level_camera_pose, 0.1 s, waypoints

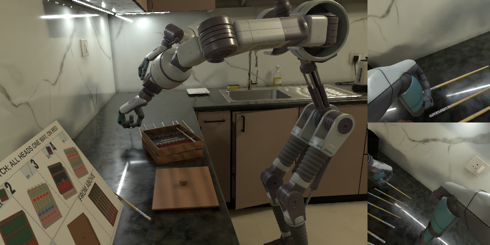R -164 217 1690, 0 100 0, -98 0 -18, 119, tips 21 -14 152, 30 130 154, 6 130 154. L -263 419 1386, -3 99 14, 97 0 24, 0, tips 24 -48 132, 28 -68 135, 9 -54 81. Base. Camera 1284, -1 28 96, 100 4 0
R459554673500600500402500482119t500500500i500500500m500500500 L434605596497599514597500524000t500500500i500500500m500500500 B500500500

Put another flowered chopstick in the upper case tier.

R459555672500600500402500482119 L447595586499598518597497525000t500498500i500502499
